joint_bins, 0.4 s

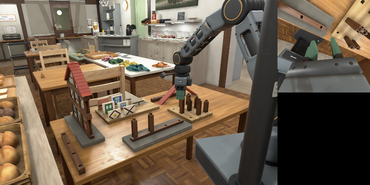R joints -18 23 108 1 49 -43, 475 135 170, 1 1 -100, 87 -49 0, 40. Torso joints 463. Base. Camera -402 496 521, 93 -16 -33, -18 -98 -4

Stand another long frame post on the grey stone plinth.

169 141 112 127 131 174 108 128 128 128 128
